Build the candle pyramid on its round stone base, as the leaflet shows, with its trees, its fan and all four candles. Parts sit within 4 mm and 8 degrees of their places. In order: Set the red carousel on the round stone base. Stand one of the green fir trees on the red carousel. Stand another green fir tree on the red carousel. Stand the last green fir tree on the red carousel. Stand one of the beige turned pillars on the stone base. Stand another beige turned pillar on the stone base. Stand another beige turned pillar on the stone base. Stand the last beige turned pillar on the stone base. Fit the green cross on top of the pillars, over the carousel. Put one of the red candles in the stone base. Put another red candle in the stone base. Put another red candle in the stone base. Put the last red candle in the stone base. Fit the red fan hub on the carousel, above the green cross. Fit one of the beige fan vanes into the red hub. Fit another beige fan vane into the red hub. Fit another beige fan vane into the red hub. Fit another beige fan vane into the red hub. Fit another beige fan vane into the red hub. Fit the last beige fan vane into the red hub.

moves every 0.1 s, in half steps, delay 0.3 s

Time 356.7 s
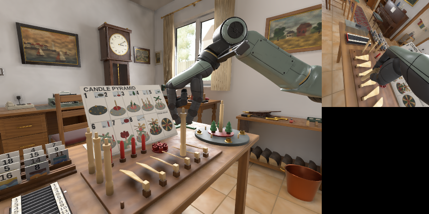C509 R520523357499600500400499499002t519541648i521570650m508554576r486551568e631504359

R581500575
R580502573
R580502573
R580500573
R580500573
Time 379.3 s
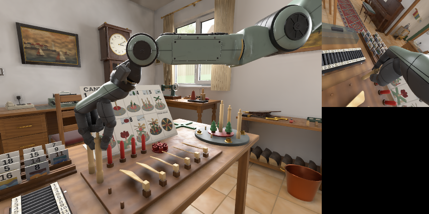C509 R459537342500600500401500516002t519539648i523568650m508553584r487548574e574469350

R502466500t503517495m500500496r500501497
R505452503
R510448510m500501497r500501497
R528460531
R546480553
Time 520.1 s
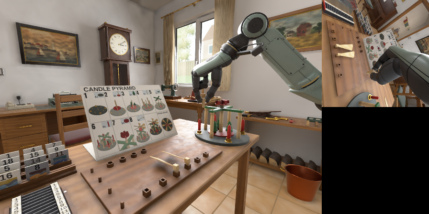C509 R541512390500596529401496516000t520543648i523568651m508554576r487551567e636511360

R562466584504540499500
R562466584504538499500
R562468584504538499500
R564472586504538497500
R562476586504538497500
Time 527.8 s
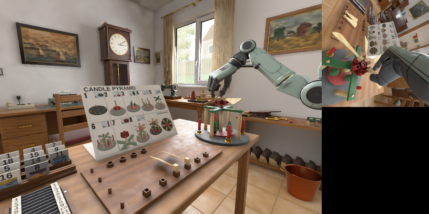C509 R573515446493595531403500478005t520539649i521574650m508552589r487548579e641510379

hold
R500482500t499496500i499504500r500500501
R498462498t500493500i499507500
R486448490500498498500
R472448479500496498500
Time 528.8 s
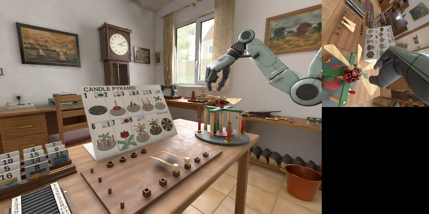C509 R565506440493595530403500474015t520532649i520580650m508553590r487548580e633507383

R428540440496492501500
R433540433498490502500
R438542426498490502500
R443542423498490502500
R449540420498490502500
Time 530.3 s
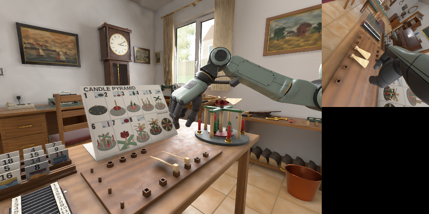C509 R518537377487597522414500449015t520532649i520580650m508553590r487548580e628509363

R483530428498492502500
R486522444500492502500
R490518457
R492512469498496500500
R497508484
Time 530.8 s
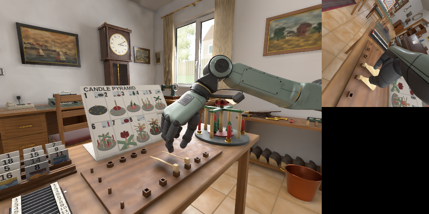C509 R512546356486597521418500443015t520532649i520580650m508553590r487548580e626509359

hold
hold
hold
hold
R500516500t500504500i500498500
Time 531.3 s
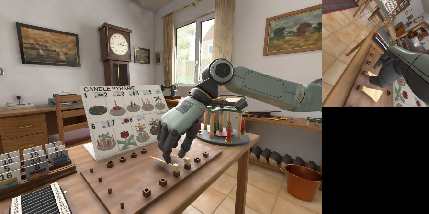C509 R510549349485597521420500440015t520532649i520580650m508553590r487548580e625509358

R502532498t500505500i500497500
R502532500t500505500
R500522500t500504500i501497500
R500512500t500504500i501497500
Rt500504500i500497500
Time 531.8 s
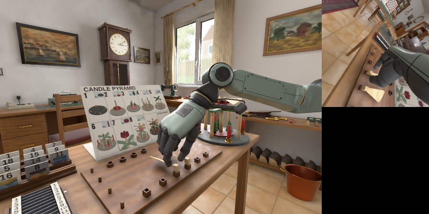C509 R510553349485597521420500440012t520535649i520579650m508552589r487548580e625509358

Rt500504500i500497500
Rt500504500i500497500
Rt499504500i500496500
Rt499504500
Rt500499500i500499500
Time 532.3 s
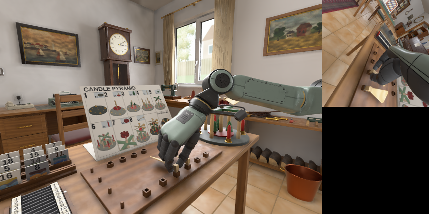C509 R510556349485597521420500440003t520541649i521575650m508552589r487548580e626509358

Rt501506498i501495498m500500499r500500499
Rt502513495i502489496m500500496r500500496
Rt502518494i503484495
R500496500m500500496r500500496
R500482500i502485495m500500496r500500496
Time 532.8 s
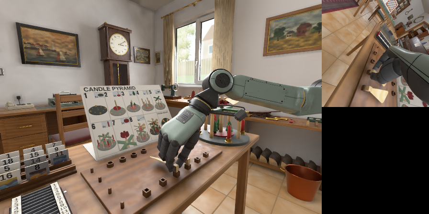C509 R510556349485597521420500440000t520543649i521572650m508552589r487548580e626509358

R500466500m500500496
R500452500m500500496r500500497
R500440500m500500496r500501497
R500420500
R500404502m500500497r500501497
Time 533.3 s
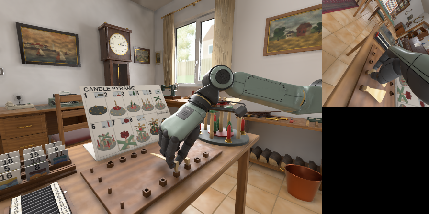C509 R510551349485597521420500440000t519546648i521571650m508553582r487548573e625509358

R508398511500506500500
R519404525502514500500m500501497r500501498
R533420545502522500500
R546438561500530500500r500502499
R554460572500536500500
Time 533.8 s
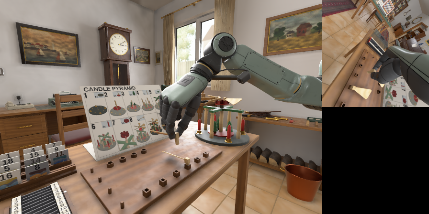C509 R511529349484597521419499442000t519546648i521571650m508553578r487549569e621507358

R554476574502538498500
R554484574504538497500
R554486574504538499500
R554484574502538500500
R554484574502538500500
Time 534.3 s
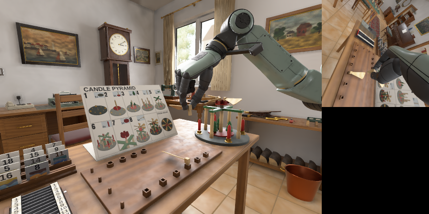C509 R525514367491596525405499470000t519546648i521571650m508554576r487552567e627509360

R554484574504538499500
R554486574504538497500
R554486574502538498500
R554486574502538498500
R554484576504538497500
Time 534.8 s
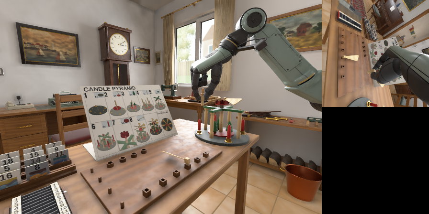C509 R539510385499596528400499501000t519546648i521571650m508554576r487552567e633511361

R554484576504538499500
R554486574504538499500
R554486574504538497500
R552484574504536497500
R552484576502536498500
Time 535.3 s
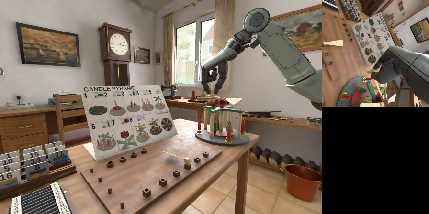C509 R556505407510596527408499539000t519546648i521571650m508554576r487552567e636511364

R554484576502538498500t504515494
R554486576504538497500
R554494576504538497500
R551506570502536498500
R535530548502524498500
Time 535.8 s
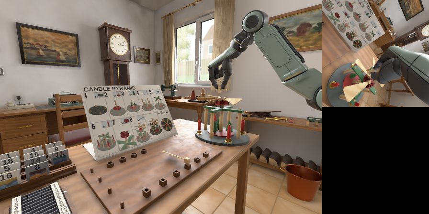C509 R570501425519596523424499565000t519546648i521571650m508554576r487552567e634510368

R517548525504512497500
R506544509
R502530502
R500516500500500500500t502515495i503484494
hold
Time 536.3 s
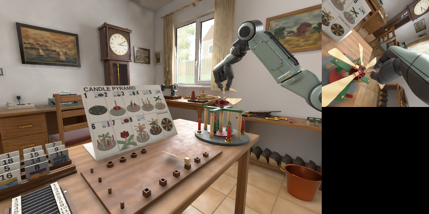C509 R581506439525595518443499582000t521546648i521571650m508554576r487552567e636511370

hold
hold
hold
R500500500502498500500
R502500500504496499500
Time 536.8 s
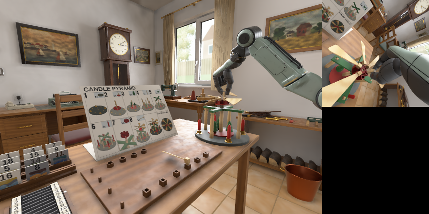C509 R581510439526595518444499583000t520545648i522571650m508554576r487552567e639511368

R502500498504496497500
R502502498506494497500
R502502498506494497500
R502502498506494497500
R500502500506494499500
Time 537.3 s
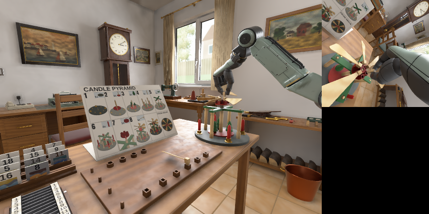C509 R581510439526594523441497580000t520545648i522571650m508554576r487552567e640512366

R502502500504494499500
R502504498
R500508498
R500510500
R500512500
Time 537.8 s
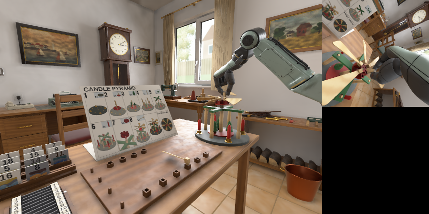C509 R582510439527592528437495577000t520545648i522571650m508554576r487552567e643512364

R500512500
R500510500
R500510500
R500510500
R500508500
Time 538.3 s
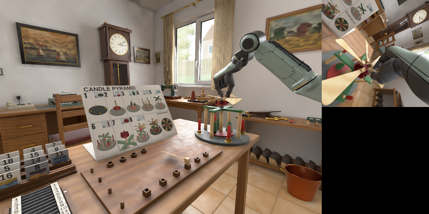C509 R582513439527592527437495577000t520545648i522571650m508554576r487552567e645512363

R500508500
hold
hold
hold
Rt501511497i501488496
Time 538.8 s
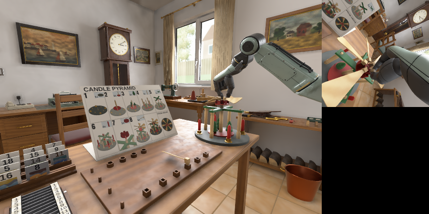C509 R582516439527592528437495577000t520545648i522570650m508554576r487552567e646512362

Rt500504499i500496499
Rt501500500i500501500
Rt501500500
Rt500499500
Rt500499500i500501500
hold
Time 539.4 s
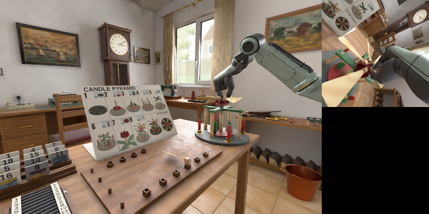C509 R582516439527592528437495577000t520544648i521572650m508554576r487552567e646512362

hold
hold
R510500508
R519498515502498498500
R517498515502490500500i501499499
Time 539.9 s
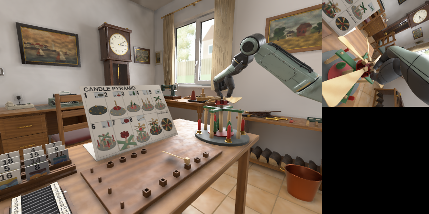C509 R582516439527592527437495577001t520543648i521573650m508554576r487552567e646512362

R508498513500482500500
R500498512500474500500
R494500509500468500500i499500500
R493500507500464500500t500500499
R491500508500464502500
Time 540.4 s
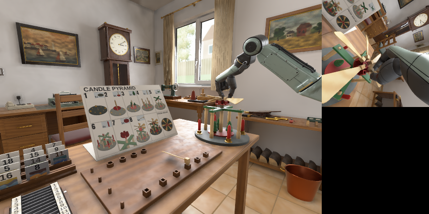C509 R585516442525592530431495572001t520543648i522573649m508554576r487552567e648513361

R491500508500466502500
R491500506500466500500
R491500504500466500500t499496501i500501501m500499514r500497512
R491500504500464500500t499499500
R489500504500464500500t499496501i499501501
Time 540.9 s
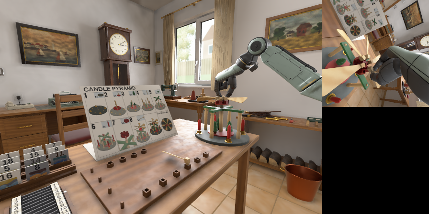C509 R582515445513592537410495544001t520543647i521573649m508554575r487552567e649513362

R489500504498466500500i500499500
R489500504498466500500i500499500
R491500504500466500500
R490500502500466500500
R490500500498466500500
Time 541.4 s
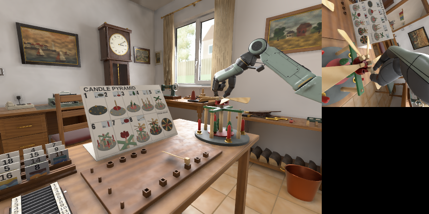C509 R578515446500592539401496511005t519539648i521574650m508553589r487549579e647512367

R490500500498470500500
R492500499500478500500
R496500501500488500500
hold
hold
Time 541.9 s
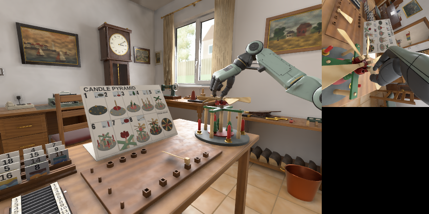C509 R575515446489592537402495483006t519538649i521574650m508553589r487549579e645511373

R500482500t500499500i499502500
R497460496t500495500i499505500
R489444484498498500500t500494500i499506500
R480442467496496499500
R463464442491492496500
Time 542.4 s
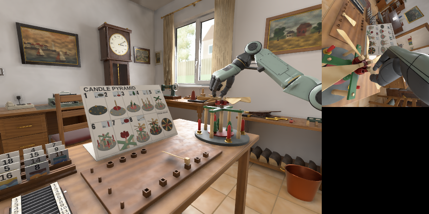C509 R575514446487592537403495477006t519538649i521574650m508553589r487549579e644511375

R449492420489488496500
R443510411489488496500
R445516408489488496500
R445518410489488496500
R445520410487486496500
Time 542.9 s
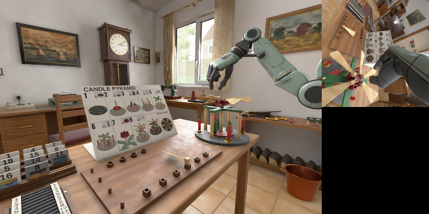C509 R567504434487594531404496472015t519533649i520580650m508553589r487549579e638509379

R443520411487486494500
R443520411489488494500
R443518411489488496500
R445518410489486496500
R443518411489486494500
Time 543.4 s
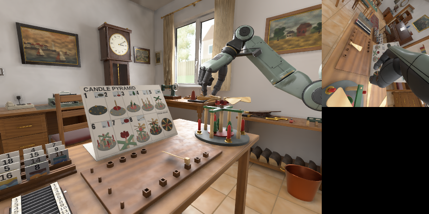C509 R551509408489597520408498461015t519532649i520580650m508553589r487549579e633509373

R444520413489488494500
R444522413489488496500
R444526415489488496500
R452538423491490496500
R458550435491490496500
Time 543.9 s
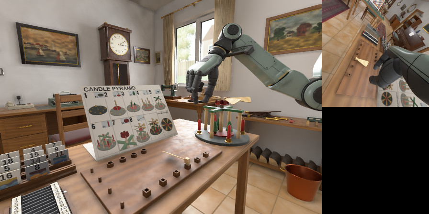C509 R535514383494599510413500451015t519532649i520580650m508553589r487549579e625508369

R466562449493492497500
R475570462496494499500
R483574475496496499500
R489574484
R492572491
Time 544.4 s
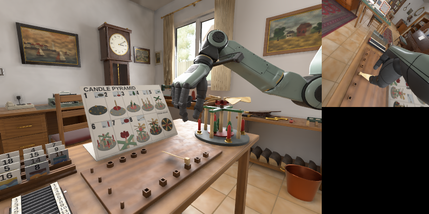C509 R522525363499600502418501442015t519532649i520580650m508553589r487549579e619507365

R497566494498500502500
R500550498
R500534502
R500516502
hold
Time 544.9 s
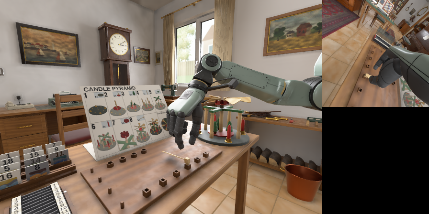C509 R519545358500600500420500441015t519532649i520580650m508553589r487549579e622508364

hold
hold
hold
R500516500t500504500i500496500
R500532500t501505500i501494500
R500532500t500505500i501494500
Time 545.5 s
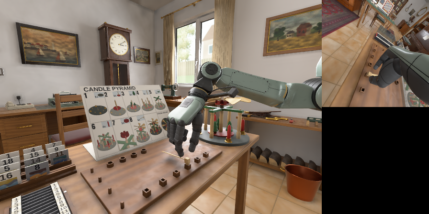C509 R519549359500600500419500441015t519532649i520580650m508553589r487549579e624508363

R500522500t500504500i501494500
R502512500t500504500i501494500
R502504500t500504500i501494500
Rt500504500i501494500
Rt500504500i500499499
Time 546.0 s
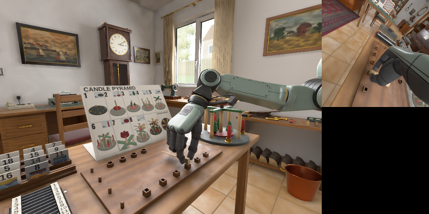C509 R519556358500600500420500441004t520539649i522571651m508553589r487549579e625509363

Rt501505498i501492497m500500499
Rt501512496i502486495m500499496r500500497
Rt501517494i503480493r500500496
Ri503481493m500500496
Rm500500496r500500497
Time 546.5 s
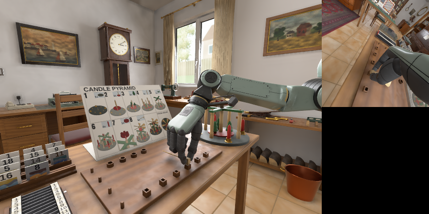C509 R519556358500600500419500441000t520542648i522568650m508553588r487549579e625509363

Rt502517494m500500496r500500497
R500498502m500500496r500500497
R500482502m500500496r500501497
R500464500m500500496r500501497
R502452500
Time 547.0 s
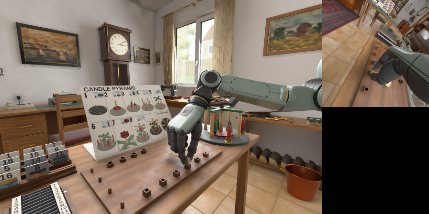C509 R519556358500600500420500441000t519543648i522568650m508552581r487549573e625509363

R500440500m500501497r500501497
R498420500
R500404502
R508400511500506498500t502516495m500501499r500501499
R516402521500512498500
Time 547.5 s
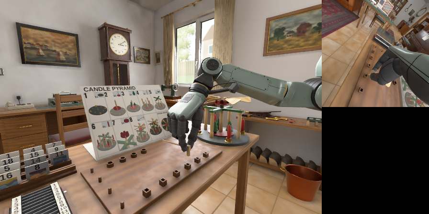C509 R519541359499600500419499441000t519543648i522568650m508553576r487550569e622508364

R530420541500522500500
R543440557502532500500
R548460562502536498500
R548474564502536498500
R549484566502536500500
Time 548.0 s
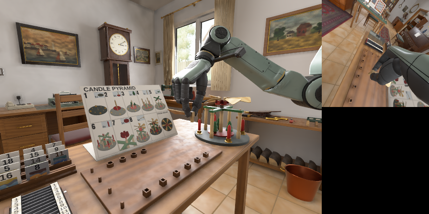C509 R524519365499600500413499452000t519542648i522568650m508554575r487551568e619507366

R549486566502538500500
R549486566502538500500
R549486566502536498500
R549486566502536498500
R549484566502538500500
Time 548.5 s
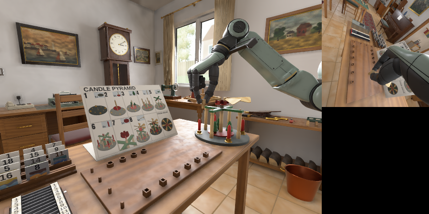C509 R538512383499600502401499484000t519542648i522568650m508554575r487551568e628509367

R549486566504538499500
R548486564504538497500
R548486564502538498500
R549484566502536498500
R549486566504536497500
